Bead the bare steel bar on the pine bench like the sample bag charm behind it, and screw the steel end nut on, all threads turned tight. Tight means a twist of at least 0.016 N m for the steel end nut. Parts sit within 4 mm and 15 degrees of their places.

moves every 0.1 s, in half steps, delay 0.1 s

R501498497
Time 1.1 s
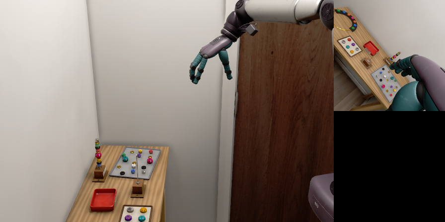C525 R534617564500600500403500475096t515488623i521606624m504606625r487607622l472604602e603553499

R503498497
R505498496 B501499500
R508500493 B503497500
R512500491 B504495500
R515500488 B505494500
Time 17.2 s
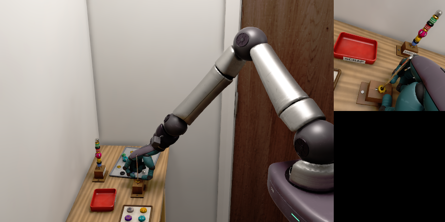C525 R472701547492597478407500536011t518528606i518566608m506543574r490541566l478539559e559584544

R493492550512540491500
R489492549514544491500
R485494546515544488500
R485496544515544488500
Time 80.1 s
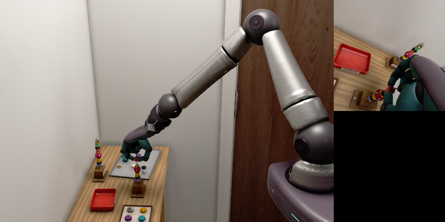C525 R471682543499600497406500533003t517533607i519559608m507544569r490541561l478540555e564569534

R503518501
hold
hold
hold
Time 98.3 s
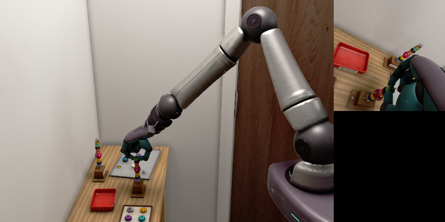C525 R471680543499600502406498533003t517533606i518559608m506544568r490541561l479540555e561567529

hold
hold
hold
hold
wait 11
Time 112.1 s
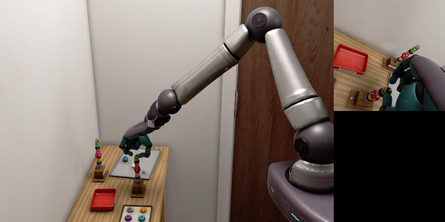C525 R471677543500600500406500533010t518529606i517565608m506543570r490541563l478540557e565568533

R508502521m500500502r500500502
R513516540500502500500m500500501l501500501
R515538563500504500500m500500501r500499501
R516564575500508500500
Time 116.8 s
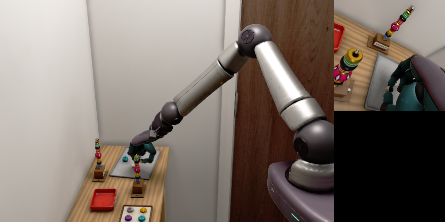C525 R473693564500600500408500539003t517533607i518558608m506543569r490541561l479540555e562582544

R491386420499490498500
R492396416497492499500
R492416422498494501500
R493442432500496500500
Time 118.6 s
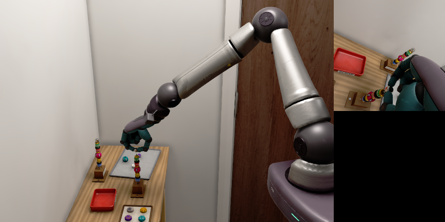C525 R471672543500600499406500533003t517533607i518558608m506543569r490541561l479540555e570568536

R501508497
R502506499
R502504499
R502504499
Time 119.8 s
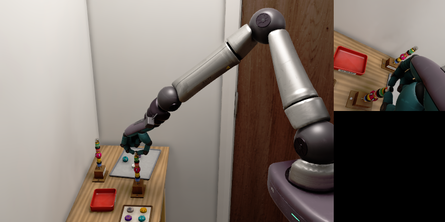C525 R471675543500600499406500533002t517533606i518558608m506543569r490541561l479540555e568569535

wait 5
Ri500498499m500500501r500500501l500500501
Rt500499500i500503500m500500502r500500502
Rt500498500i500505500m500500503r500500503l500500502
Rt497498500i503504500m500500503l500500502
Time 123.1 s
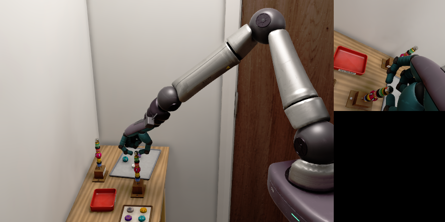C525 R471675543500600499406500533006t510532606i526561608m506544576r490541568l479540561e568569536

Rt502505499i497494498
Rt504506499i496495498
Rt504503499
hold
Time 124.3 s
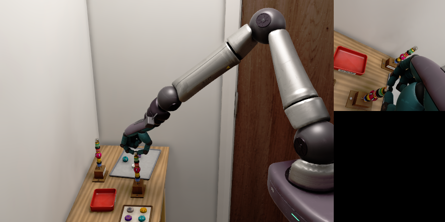C525 R471675543500600499406500533003t517534607i519558608m506544576r490541568l479540561e568569536

Rt501498499i499504500
Rt500497500
Rt497498500i503503500
Rt492500500i507500500
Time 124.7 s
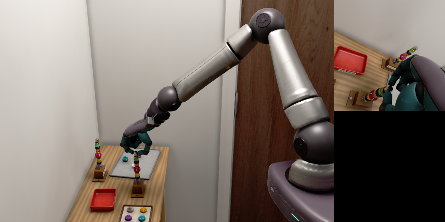C525 R471675543500600499406500533006t519532606i518561608m506544576r490541568l479540561e568569536

Rt489502500i510497500
Rt491503500i508496500
Rt496503500i503495499
Rt501505500i499495499
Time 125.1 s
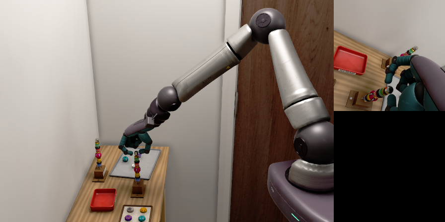C525 R471675543500600499406500533005t508533606i528560608m506544576r490541568l479540561e568569536

Rt503506499i496494499
Rt504504499
hold
Rt504502499i497498499
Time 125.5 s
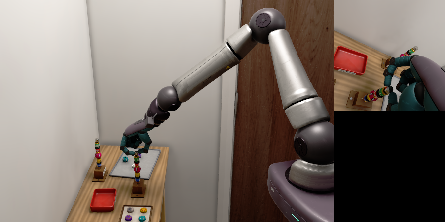C525 R471675543500600499406500533000t509536607i526555608m506544576r490541568l479540561e568569536

Rt505502499
Ri496499498
Rt506502498i496498498
Rt506502498i496498498
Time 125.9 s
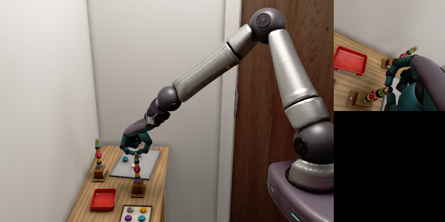C525 R471675543500600499406500533001t512535607i524557609m506544576r490541568l479540561e568569536

Ri497497498
Rt504503499
Rt502499500i499500500
Ri499504500
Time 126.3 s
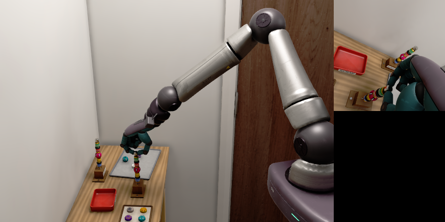C525 R471675543500600499406500533003t517534607i519558608m506544576r490541568l479540561e568569536

Rt501498499i499505500
Rt498498499i501504500
Rt494499500i506501500
Rt490501500i509498500
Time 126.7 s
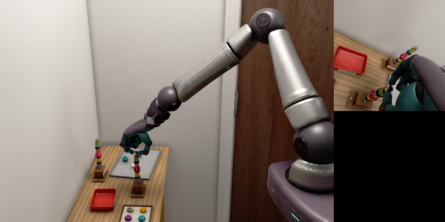C525 R471675543500600499406500533007t518532606i518562608m506544576r490541568l479540561e568569536

Rt489502500i509496500
Rt494503500i505495500
Rt499504500i500495499
Rt503506500i497494499
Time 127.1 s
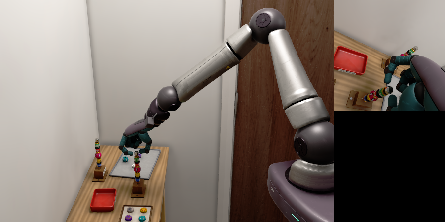C525 R471675543500600499406500533004t507533606i528559608m506544576r490541568l479540561e568569536

Rt504506499i496495499
Rt504503499
hold
Rt504501499i497498499
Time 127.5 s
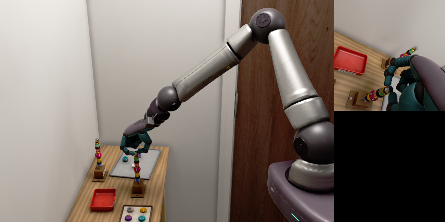C525 R471675543500600499406500533000t509537607i526556608m506544576r490541568l479540561e568569536

Rt505501499i497498498
Rt506501498i496499498
Rt506502498i496498498
R502500499t506502498i496498498
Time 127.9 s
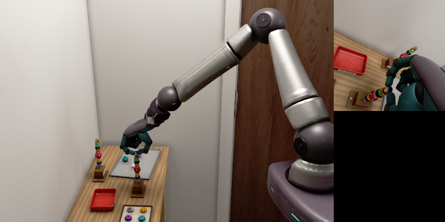C525 R471675543500600499406500533001t513534607i523557608m506544576r490541568l479540561e568569536

Ri497497499
hold
Rt501499500i499502500
Rt501497500i500504500
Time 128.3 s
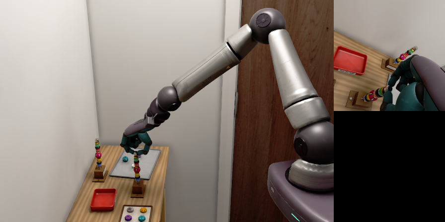C525 R471675543500600499406500533003t518534606i518559608m506544576r490541568l479540561e568569536

Rt500497500
Rt496499500i504502500
Rt491501500i508499500
Rt489502500i510497500
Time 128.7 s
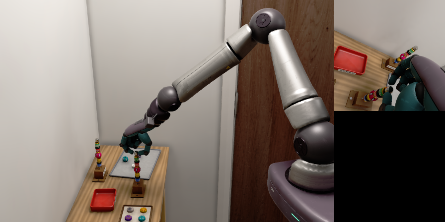C525 R471675543500600499406500533007t518531607i519562608m506544576r490541568l479540561e568569536

Rt492503500i507496500
Rt497503499i502495499
Rt502505499i498494499
Rt504506499i496494499
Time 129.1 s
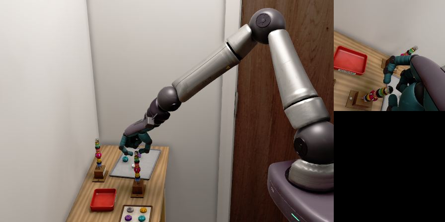C525 R471675543500600499406500533002t507534606i529558608m506544576r490541568l479540561e568569536

Rt504504500
Ri497498499
Rt504502499i497498498
Rt504501499i496498498
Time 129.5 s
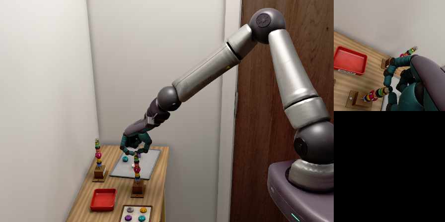C525 R471675543500600499406500533000t509536607i526556609m506544576r490541568l479540561e568569536

Rt506501499i496498498
Rt506502498i496498498
Rt506502498i496498498
Rt505503498
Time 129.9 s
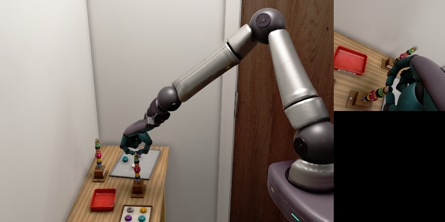C525 R471675543500600499406500533002t514534607i522558609m506544576r490541568l479540561e568569536

hold
Rt501499500i499501500
Rt501498500i499504500
Rt500497500i499505500
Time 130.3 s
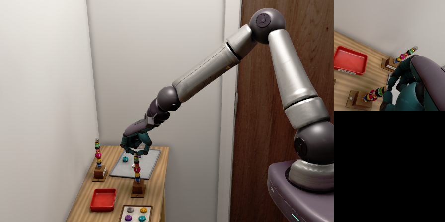C525 R471675543500600499406500533003t518534606i518559608m506544576r490541568l479540561e568569536

Rt498498500i502503500
Rt493500500i506500500
Rt490501500i510497500
Rt490502500i509496500
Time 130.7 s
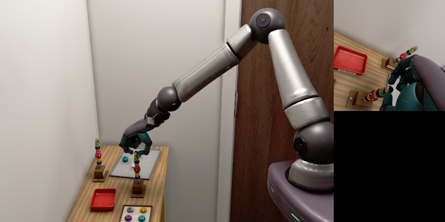C525 R471675543500600499406500533007t516531606i520563608m506544576r490541568l479540561e568569536

Rt494503500i504495499
Rt500505500i499495499
Rt503506499i496494498
Rt505505499
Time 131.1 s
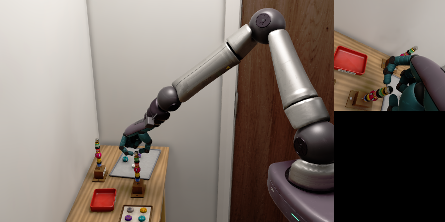C525 R471675543500600499406500533001t507534606i528557608m506544576r490541568l479540561e568569536

hold
Rt504502499i498498499
Rt504501499i497498499
Rt505501499i496498499
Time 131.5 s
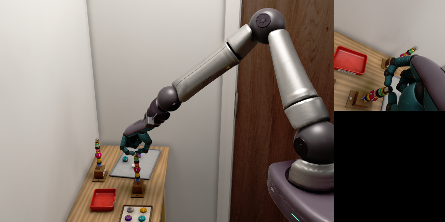C525 R471675543500600499406500533000t510536607i526556608m506544576r490541568l479540561e568569536

Rt506501499i496498499
Rt506502499i496498499
Rt505503498i496498498
Rt504503498
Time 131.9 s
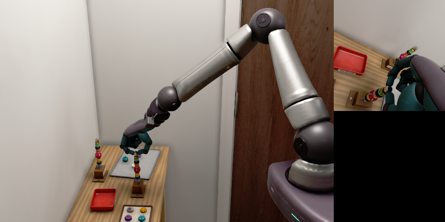C525 R471675543500600499406500533002t515534607i521557608m506544576r490541568l479540561e568569536

Rt502500499i498500500
Rt502499499i500503500
Rt501497499i499505500
Rt499498500i500504500
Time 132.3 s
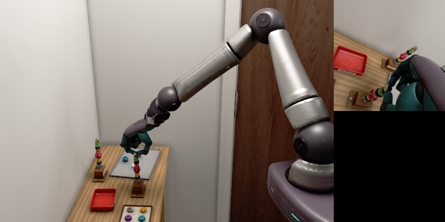C525 R471675543500600499406500533003t518533607i518559608m506544576r490541568l479540561e568569536

Rt495499500i505502500
Rt491501500i509498500
Rt489502500i510496500
Rt493503500i506495499
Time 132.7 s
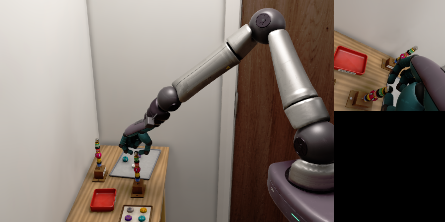C525 R471675543500600499406500533007t514532606i523562608m506544576r490541568l479540561e568569536

Rt498504500i501495499
Rt503505500i497494499
Rt504505499i496494499
Ri497497500
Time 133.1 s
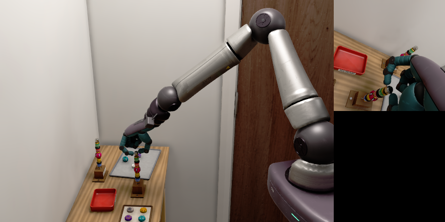C525 R471675543500600499406500533000t508536606i527556607m506544576r490541568l479540561e568569536

Rt503502499
Rt504502499i497499499
Rt505502499i496499499
Rt506502499
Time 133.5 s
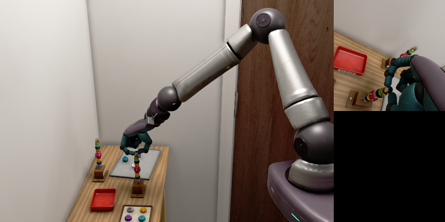C525 R471675543500600499406500533000t510536607i525556608m506544576r490541568l479540561e568569536

Rt506502498i496498498
Rt506502498i496498498
Rt505503498
Ri499497499
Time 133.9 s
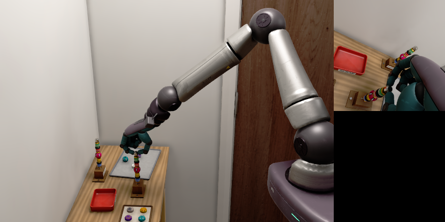C525 R471675543500600499406500533002t516534607i520558608m506544576r490541568l479540561e568569536

Rt502499500i500501500
Rt501498499i499504500
Rt500497500i499505500
Rt497498500i503503500
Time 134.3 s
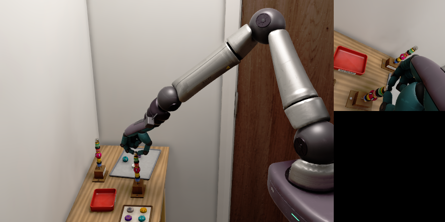C525 R471675543500600499406500533004t519533607i518560608m506544576r490541568l479540561e568569536

Rt492500500i507500500
Rt489502500i510497500
Rt491503500i508495500
Rt496503500i503495499
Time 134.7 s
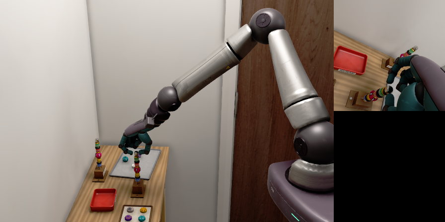C525 R471675543500600499406500533006t511532606i525562608m506544576r490541568l479540561e568569536

Rt501505500i499494499
Rt503506499i496494499
Rt504504499
Ri497498499
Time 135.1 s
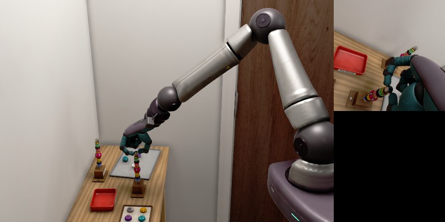C525 R471675543500600499406500533000t509536606i527555608m506544576r490541568l479540561e568569536

Rt504502499
Rt505502499i497499499
Rt505502499i496499499
Rt506502498i496498498
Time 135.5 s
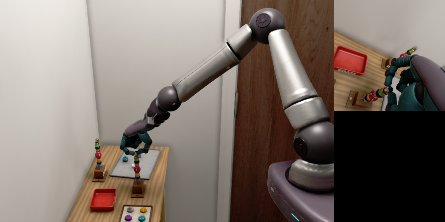C525 R471675543500600499406500533000t510535607i525556608m506544576r490541568l479540561e568569536

Rt506502498i496498498
Rt505502498i497497498
Rt504503499
Rt502499500i499500500
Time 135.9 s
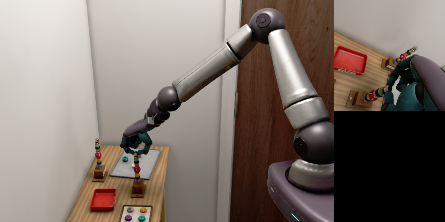C525 R471675543500600499406500533002t517534607i519558608m506544576r490541568l479540561e568569536

Rt502498500i500504500
Rt501497499i499505500
Rt498498500i501504500
Rt493499500i505501500
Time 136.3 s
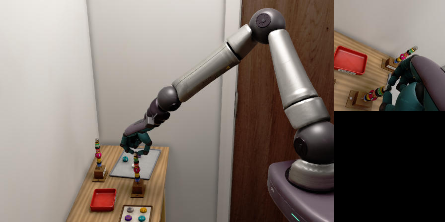C525 R471675543500600499406500533006t519532606i518561608m506544576r490541568l479540561e568569536

Rt490501500i509498500
Rt489503500i509496500
Rt494503500i505495500
Rt499505500i500495499
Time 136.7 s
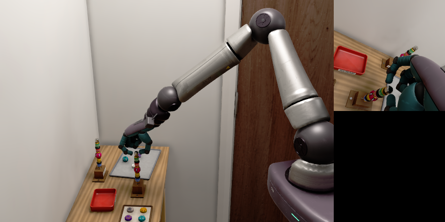C525 R471675543500600499406500533006t509532606i526561608m506544576r490541568l479540561e568569536

Rt504506499i497494498
Ri496495499
Rt504503499
Rt504502499
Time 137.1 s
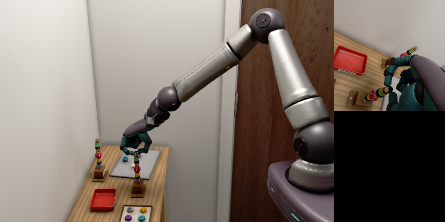C525 R471675543500600499406500533000t509537606i526555608m506544576r490541568l479540561e568569536

Rt504502499i497498499
Rt505501499
Rt505502498i496499498
Rt506502498i496498498
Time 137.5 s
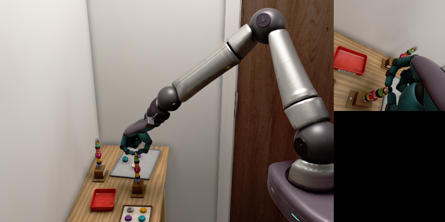C525 R471675543500600499406500533000t511535607i523556609m506544576r490541568l479540561e568569536

Rt506502498i496498498
hold
Rt504503499
Rt502499500i500502500
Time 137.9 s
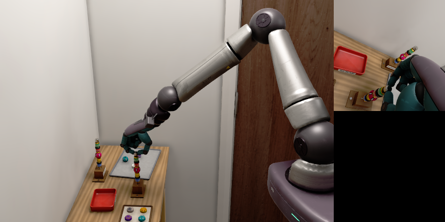C525 R471675543500600499406500533002t517534607i518558608m506544576r490541568l479540561e568569536

Rt501497499i499505500
Rt499498499i500505500
R502500499t495499500i503503500
Rt491500500i508499500
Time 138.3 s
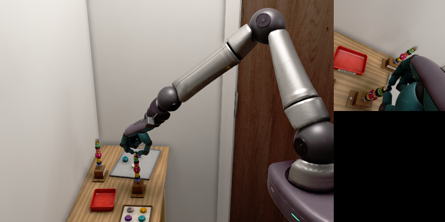C525 R471675543500600499406500533007t519532606i518562608m506544576r490541568l479540561e568569536

Rt489502500i510496500
Rt492503500i507495500
Rt497504500i502495499
Rt502505500i498495499
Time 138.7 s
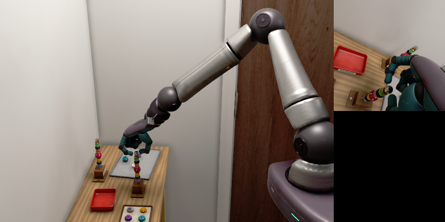C525 R471675544500600499406500533004t508533606i528559608m506544576r490541568l479540561e568569536

Rt504505499i496494499
Rt504503500
Ri497498499
Rt504502499
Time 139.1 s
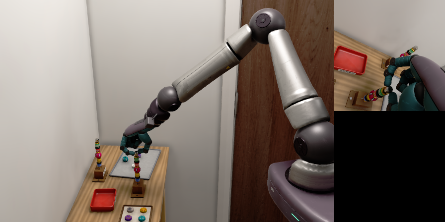C525 R471675544500600499406500533000t509536607i526555608m506544576r490541568l479540561e568569536

Rt505502499i497499499
Rt506501498i497498498
Rt506502498i496498498
Rt506502498i496498498
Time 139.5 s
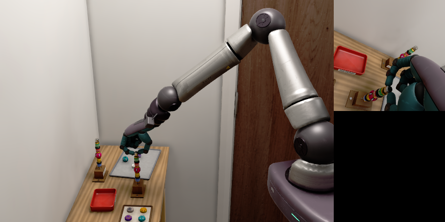C525 R471675544500600499406500533001t512535607i523557608m506544576r490541568l479540561e568569536

hold
Rt504503499
Rt502499500i499501500
Rt501498499i499504500
